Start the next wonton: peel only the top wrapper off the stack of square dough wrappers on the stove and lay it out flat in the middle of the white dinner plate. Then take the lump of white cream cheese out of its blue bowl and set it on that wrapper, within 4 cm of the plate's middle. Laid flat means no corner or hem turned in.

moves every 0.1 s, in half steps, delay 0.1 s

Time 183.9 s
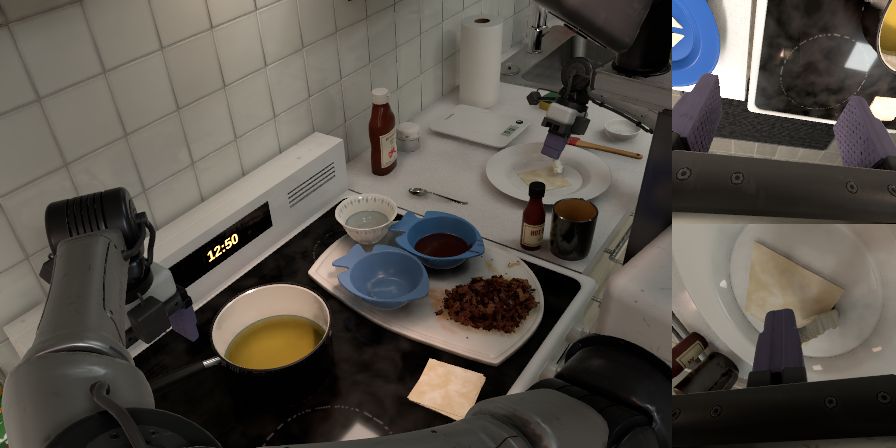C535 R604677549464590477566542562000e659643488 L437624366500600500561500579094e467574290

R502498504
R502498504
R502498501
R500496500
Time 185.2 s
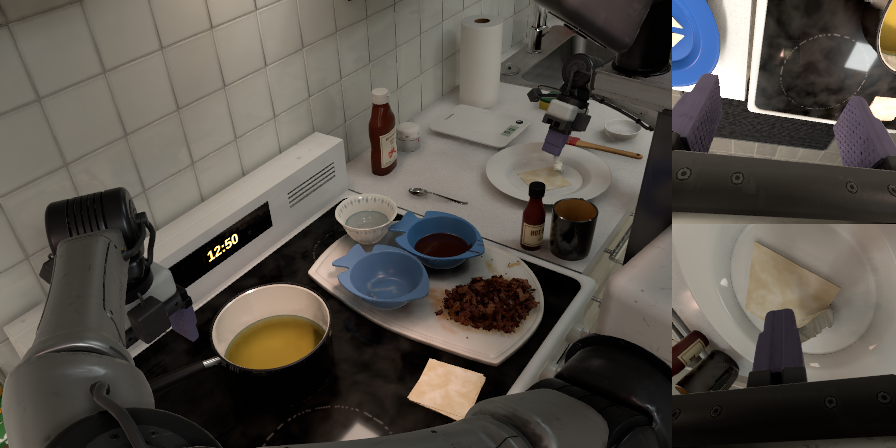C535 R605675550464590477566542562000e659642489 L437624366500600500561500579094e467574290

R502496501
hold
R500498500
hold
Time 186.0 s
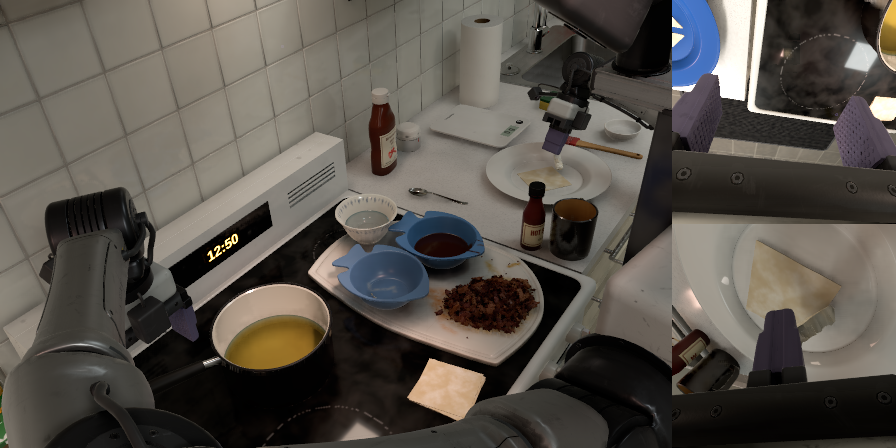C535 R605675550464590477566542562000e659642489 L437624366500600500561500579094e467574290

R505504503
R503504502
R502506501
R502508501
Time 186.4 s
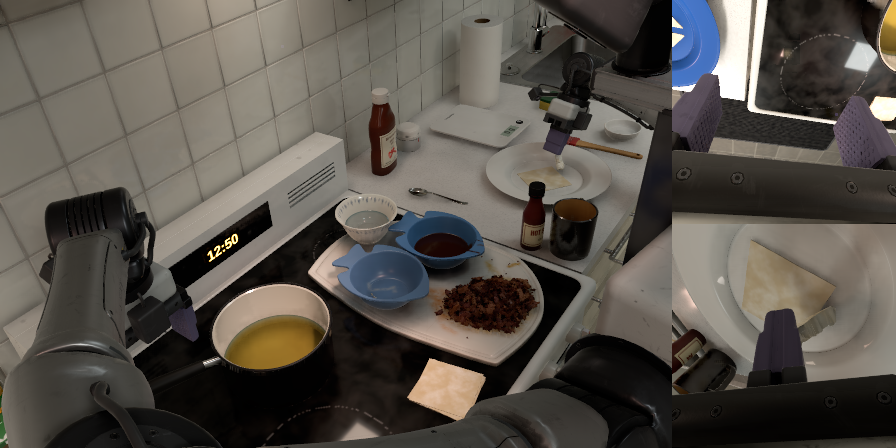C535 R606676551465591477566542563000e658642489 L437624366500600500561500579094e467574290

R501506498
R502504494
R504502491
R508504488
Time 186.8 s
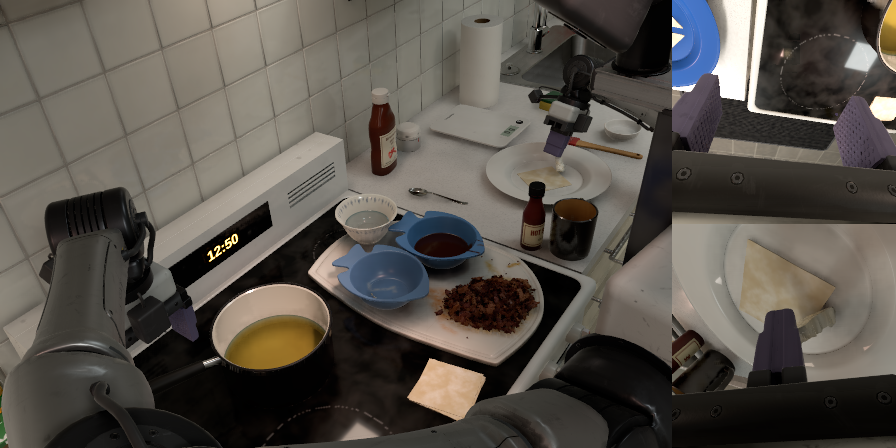C535 R606677550465591477566542563000e660642488 L437624366500600500561500579094e467574290

R510502490
R511504491
R512504493
R511504495
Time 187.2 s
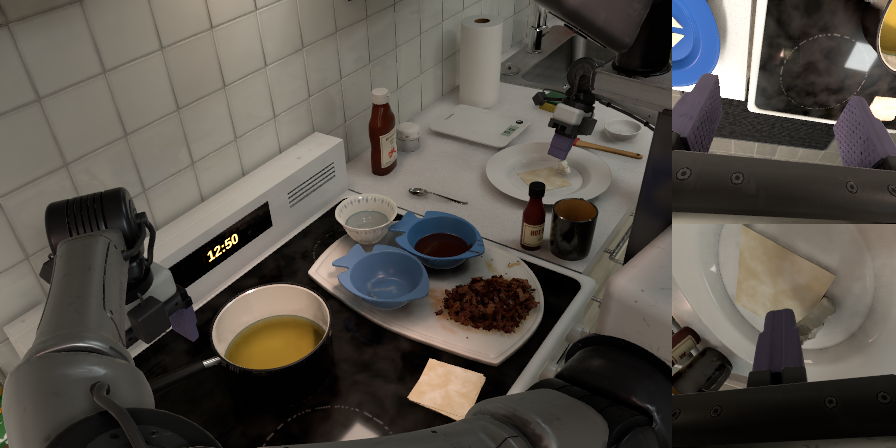C535 R608678548465591477566542563000e663643487 L437624366500600500561500579094e467574290

R509504494
R506504495
R506504495
R503504495
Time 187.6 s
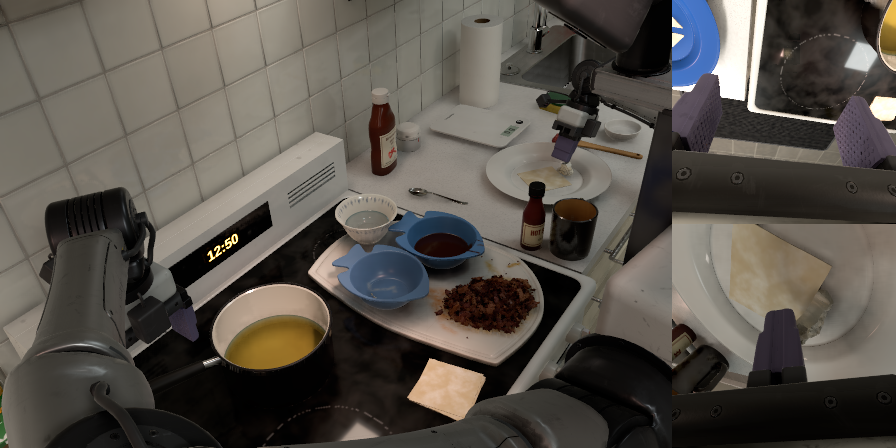C535 R610678547465591477566542563000e665643486 L437624366500600500561500579094e467574290

R503506495
hold
R501502498
hold
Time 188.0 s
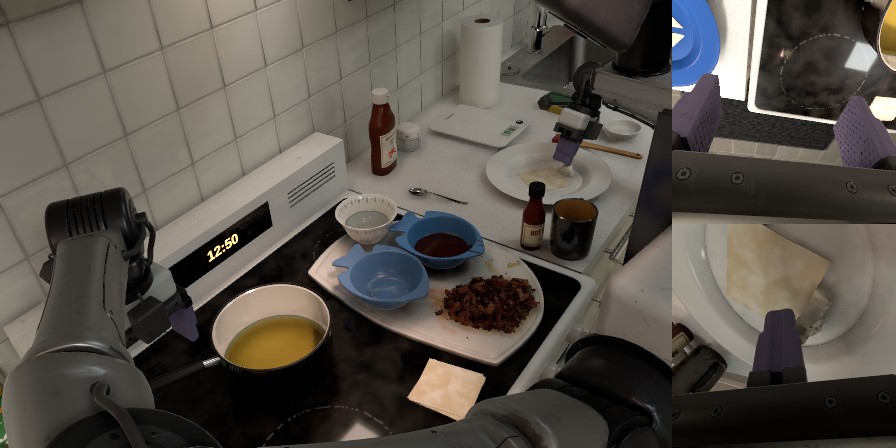C535 R610679546465591477566542563000e666643486 L437624366500600500561500579094e467574290

hold
R499502497500502500500
hold
R499504497
R499502497502500497500
R495502497507502493500
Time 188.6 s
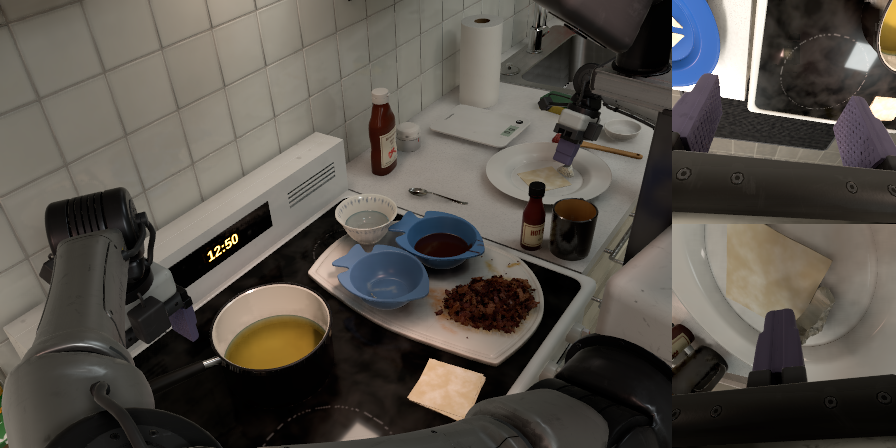C535 R610680546465591477566542562000e667643485 L437624366500600500561500579094e467574290

R492502497511502488500
R489502498516502484500
R488502497518502481500
R488502497519502479500
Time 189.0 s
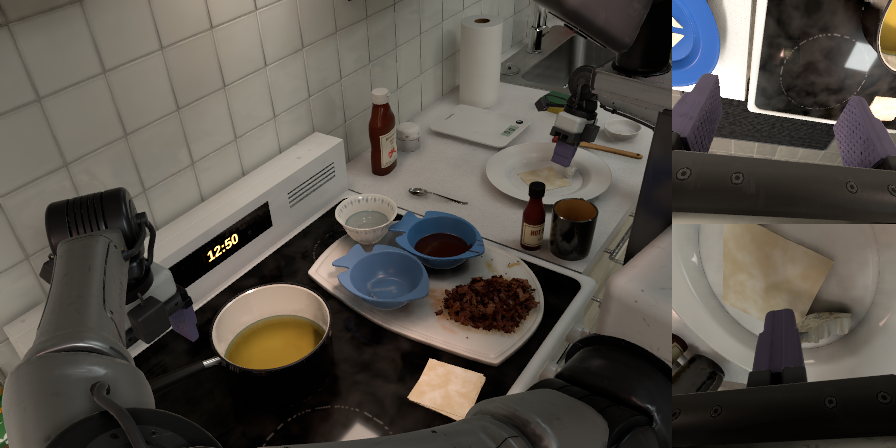C535 R608680545473595486570529565000e668642485 L437624366500600500561500579094e467574290

R489502498520502477500
R488502499520502477500
R489504498517502478500
R489506498516502480500
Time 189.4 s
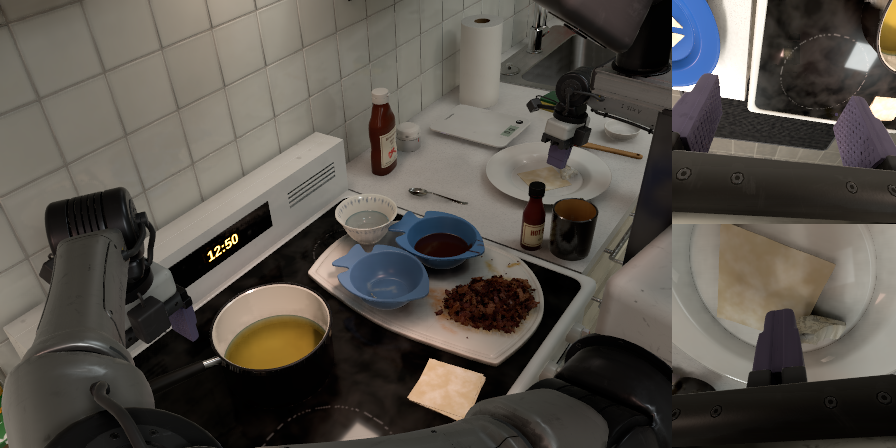C535 R606681545489599500574509566000e667642486 L437624366500600500561500579094e467574290

R491506499517502482500
R494504498512500486500
R496502499508500491500
hold
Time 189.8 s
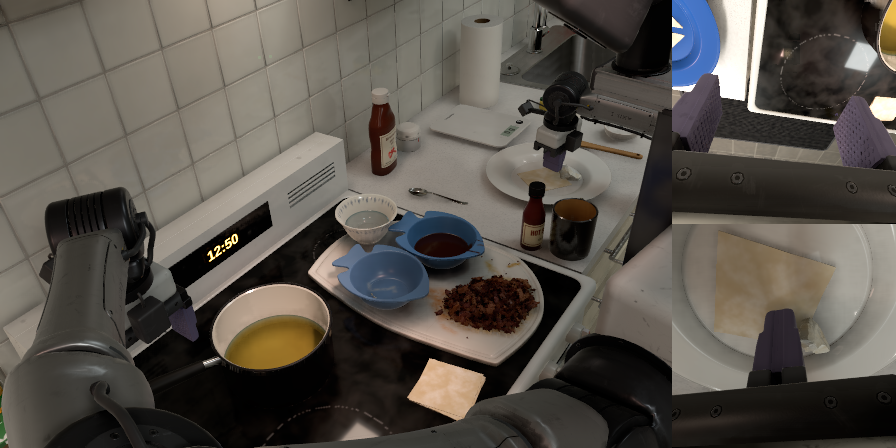C535 R605682544500600510575493566000e666642486 L437624366500600500561500579094e467574290

R500502500501500498500
hold
hold
R502496501495500504500
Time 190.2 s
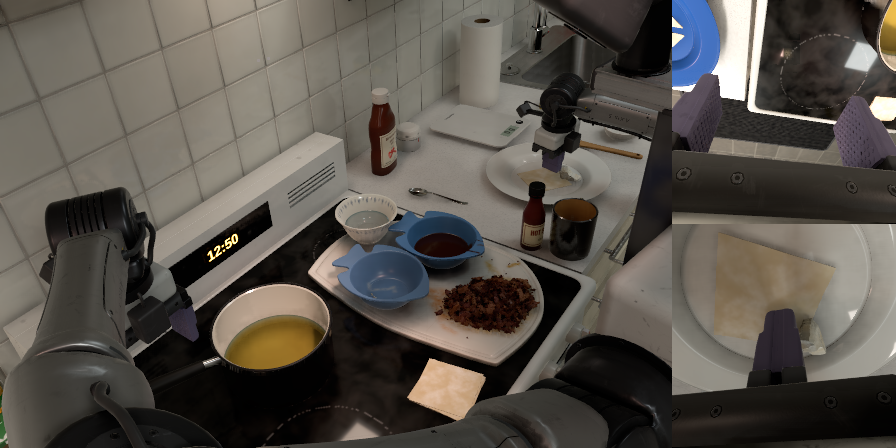C535 R604682544502599511575492566000e666642486 L437624366500600500561500579094e467574290

R505494503490500510500
R507492507487498515500
R509492508483498518500
R507492507483498518500
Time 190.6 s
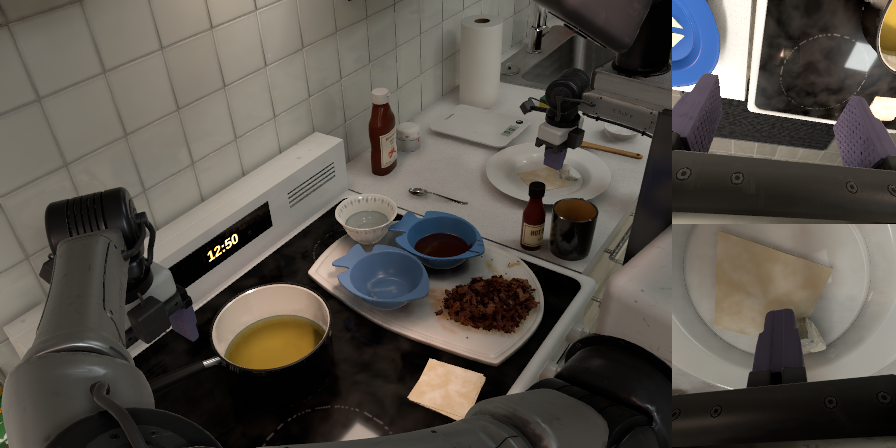C535 R606680545492600502575504566000e666642486 L437624366500600500561500579094e467574290

R506494509485498519500
R508496510485498519500
R509498511483498518500
R508498513483498518500
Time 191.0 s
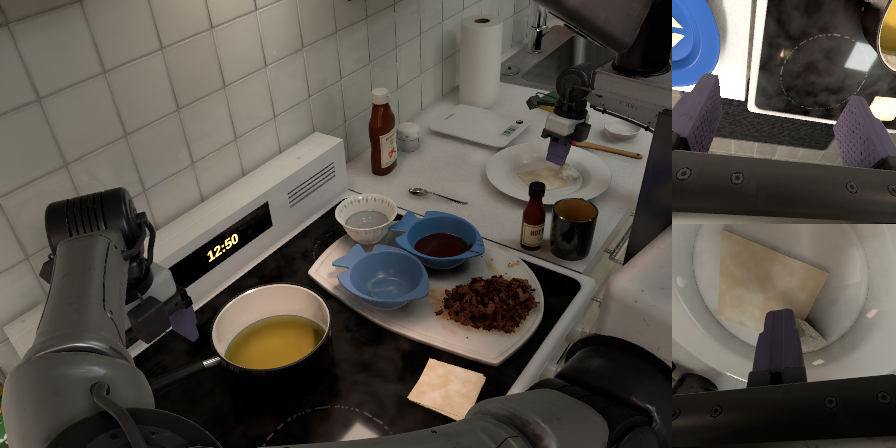C535 R607680547481598492572520566000e666642486 L437624366500600500561500579094e467574290

R508500513485498519500
R508502510485500519500
R508502510485500519500
R508502510484498516500
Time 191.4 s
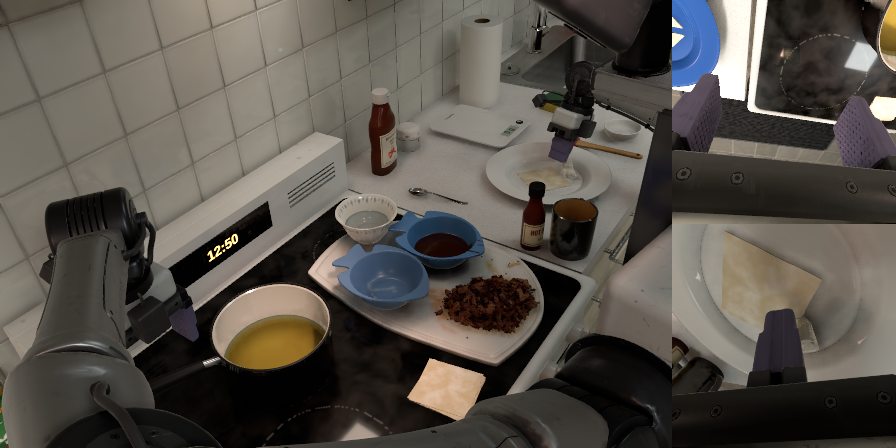C535 R609680550467592480567538563000e663643487 L437624366500600500561500579094e467574290

R506502509485498514500
R503502507489498512500
R504502505494500508500
R503502502497500505500
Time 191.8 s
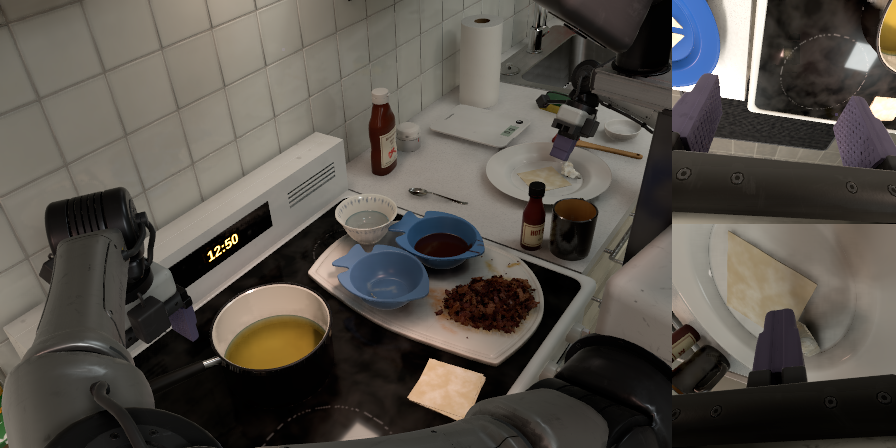C535 R610680551459587472563549560000e659643488 L437624366500600500561500579094e467574290

hold
hold
hold
R502502504
R503504507497500501500
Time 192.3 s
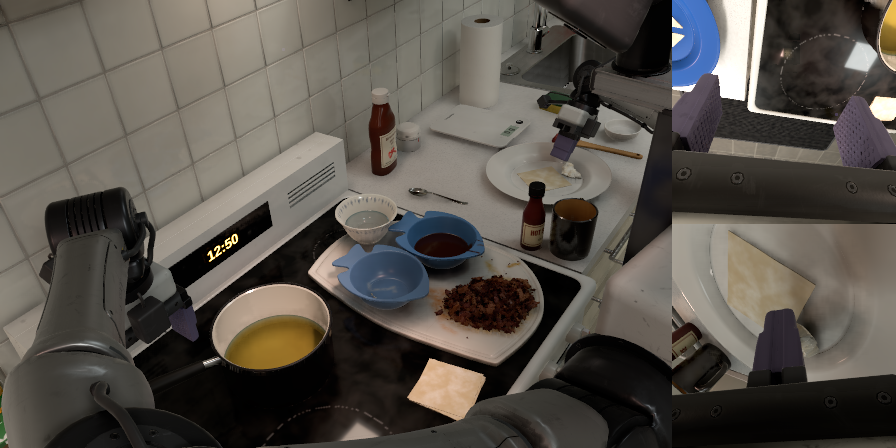C535 R610680552458586471562550560000e659643489 L437624366500600500561500579094e467574290

R504506508496500502500
R504506508498500503500
R507506507498500503500
R505508506498500503500
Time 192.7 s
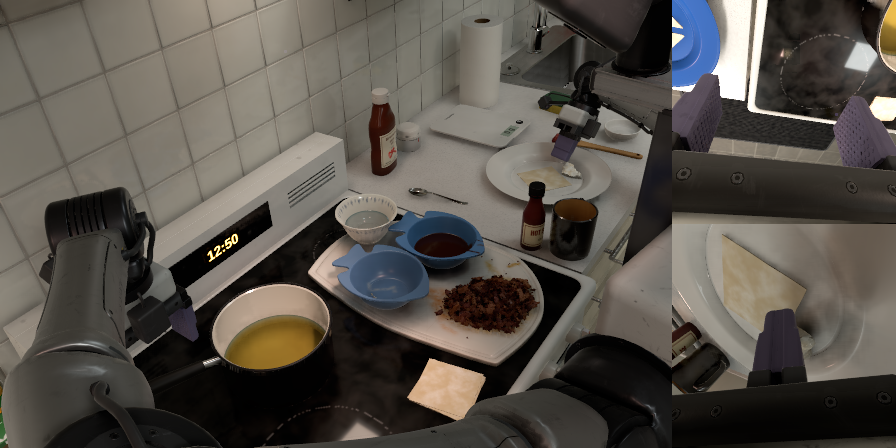C535 R611681553457585470562552559000e656643489 L437624366500600500561500579094e467574290

R504508505497500505500
R502508504
R502506504
R502504504
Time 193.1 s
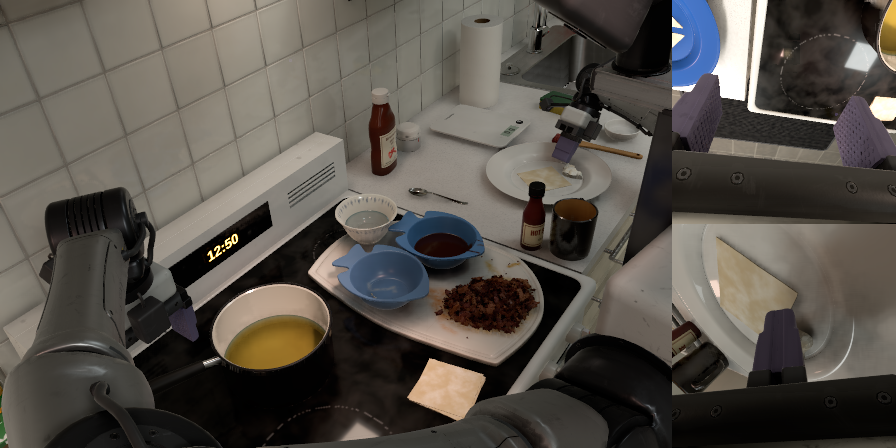C535 R612683554455583468560555558000e654643490 L437624366500600500561500579094e467574290

hold
hold
hold
R500502500497498501500
R502504501
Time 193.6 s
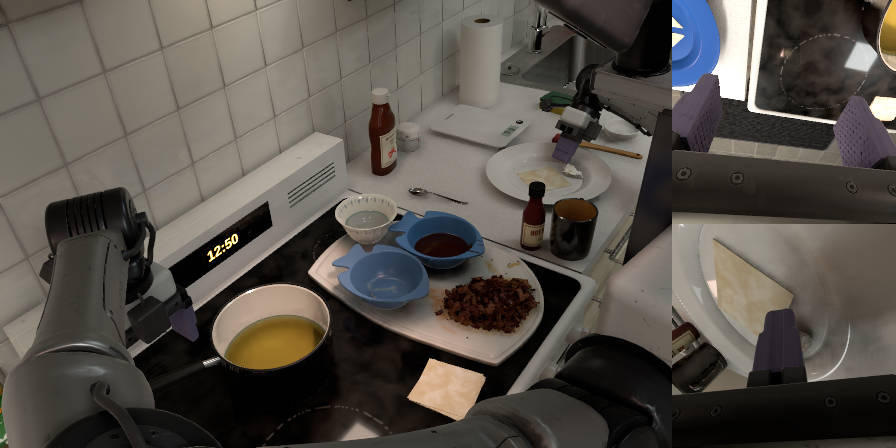C535 R612683554455583468560555558000e654643490 L437624366500600500561500579094e467574290

R501504503499500502500
R502504501
hold
hold
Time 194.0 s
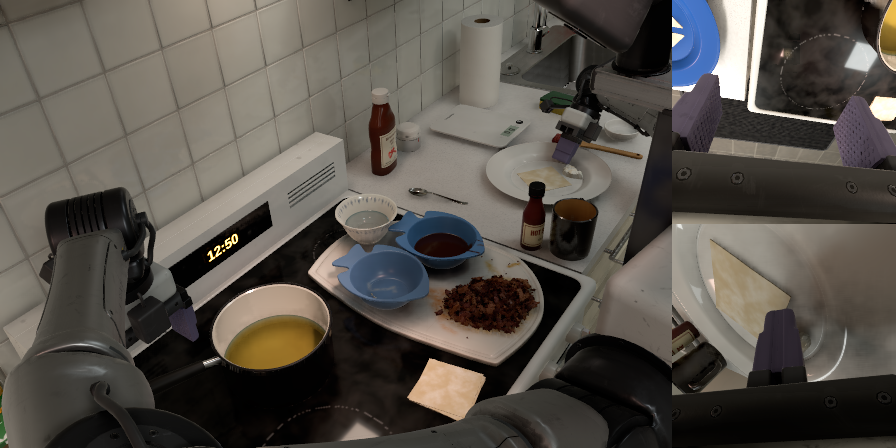C535 R612684555454583467559556558000e652643490 L437624366500600500561500579094e467574290

hold
R500502500
hold
R499504502
hold
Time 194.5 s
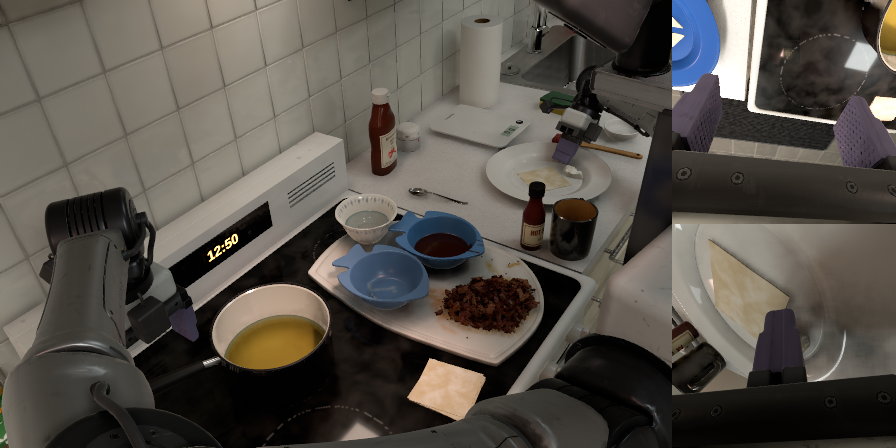C535 R612684555454583467559556558000e652643490 L437624366500600500561500579094e467574290

hold
hold
R502500501
R501500503
R499500504
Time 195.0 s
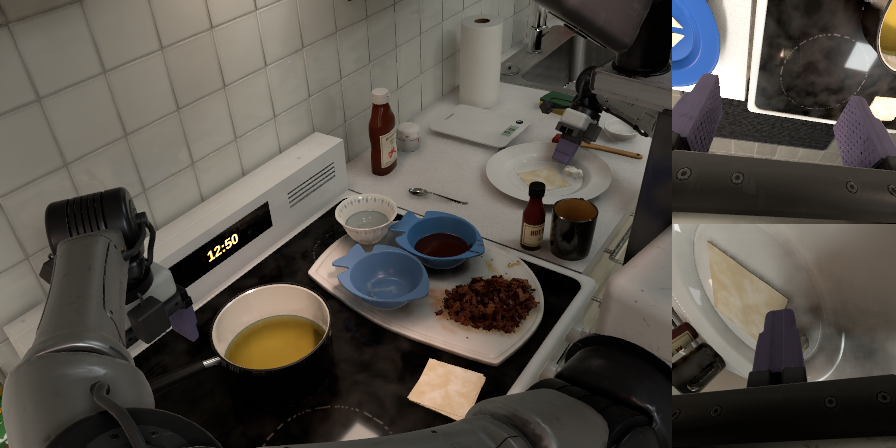C535 R612685555454583467559556558000e651643491 L437624366500600500561500579094e467574290

R498500506
hold
R499500504
R499500504
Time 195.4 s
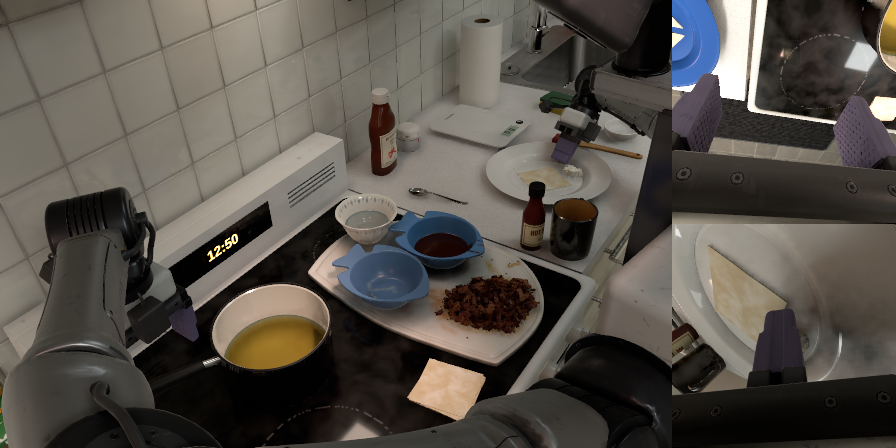C535 R612685556454583467559556558000e649642491 L437624366500600500561500579094e467574290

R499500504
hold
hold
hold
R502498501
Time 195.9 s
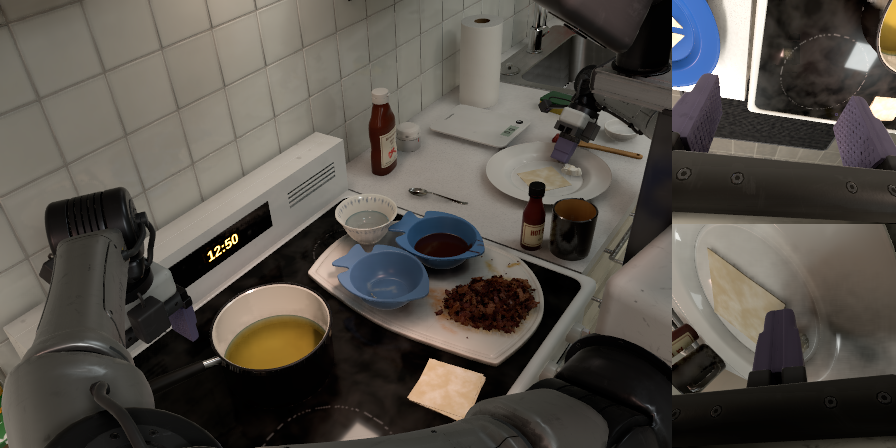C535 R612685557454583467559556558000e648642492 L437624366500600500561500579094e467574290

R502496501502500501500
R500492500503500499500
R499488497504500498500
R498484496505500496500
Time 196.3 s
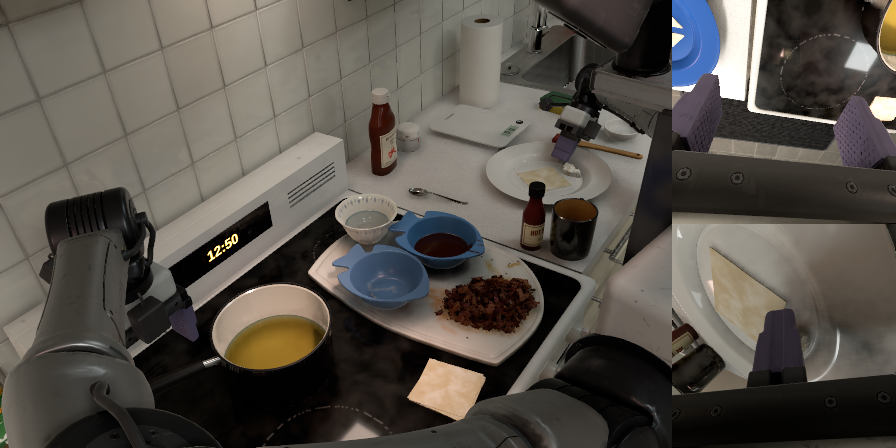C535 R612683557455583468560555559000e650642491 L437624366500600500561500579094e467574290

R498482496508500496500
R498480496509500494500
R496478495507502493500
R496478495508502496500
